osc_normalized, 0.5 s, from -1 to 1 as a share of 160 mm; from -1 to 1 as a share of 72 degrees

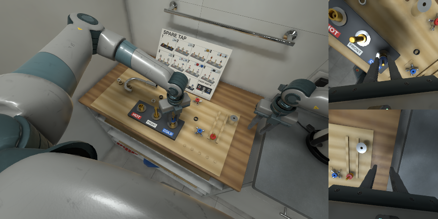R 571 -231 115, 0 0 -100, -10 -99 0, 42. L 479 143 80, 0 0 -100, 72 -70 0, 27. Base. Head 24 56. Camera 121 29 738, 50 23 -83, 41 -91 0

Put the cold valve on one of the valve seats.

[0.000, 0.000, 0.000, 0.000, 0.000, 0.000, 0.34, 0.002, -0.005, 0.002, 0.003, 0.001, 0.000, 0.40, 0.000, 0.000, 0.000, 0.000, 0.000]
